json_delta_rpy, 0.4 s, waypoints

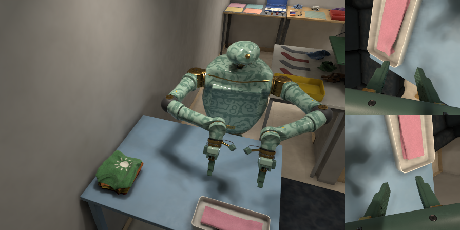R 632 -76 154, 52 -2 -85, 85 -7 52, 48. L 649 144 154, 52 -6 -85, -85 6 -52, 48. Base. Camera 1434 -48 1072, -78 -20 -60, -24 97 -2

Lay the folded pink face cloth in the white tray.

{"right": {"position": {"x": -61.2, "y": -25.0, "z": 25.8}, "rotation": {"roll": -1.3, "pitch": 2.7, "yaw": 1.0}, "grip": 0.52}, "left": {"position": {"x": -64.6, "y": 6.1, "z": 24.7}, "rotation": {"roll": -0.5, "pitch": 2.8, "yaw": 1.4}, "grip": 0.52}}
